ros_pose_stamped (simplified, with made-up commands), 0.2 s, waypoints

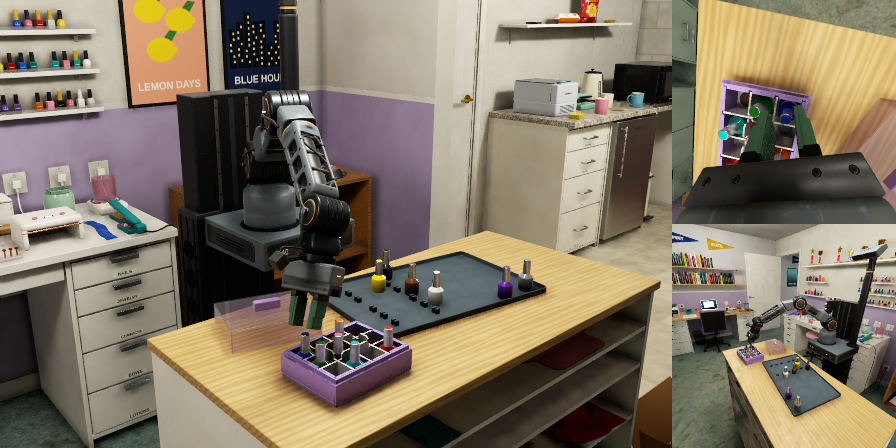R 614 -316 110, 17 -39 -91, -93 -37 -2, 26. Base. Camera 1461 -971 622, -72 62 -30, 65 76 0
pose: {position: {x: 0.6144, y: -0.3163, z: 0.1101}, orientation: {x: 0.808, y: -0.548, z: 0.183, w: 0.114}}
gripper: {position: 0.0259}
base: {forward: 0.0000, left: 0.0000, turn_left: 0.000}

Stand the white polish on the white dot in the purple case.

pose: {position: {x: 0.6126, y: -0.2964, z: 0.1192}, orientation: {x: 0.807, y: -0.548, z: 0.186, w: 0.117}}
gripper: {position: 0.0289}
base: {forward: 0.0001, left: 0.0000, turn_left: 0.000}
